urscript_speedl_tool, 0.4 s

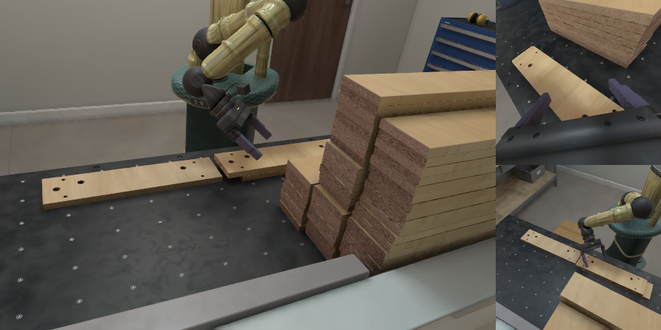R 85 464 899, 78 59 -19, -24 0 -97, 110. Camera 1402, 5 51 86, 99 -10 0

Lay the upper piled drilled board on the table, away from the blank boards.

speedl(in_tool([0.039, -0.059, 0.054, 0.60, 0.00, -0.44]), a=5)
rq_move(0)
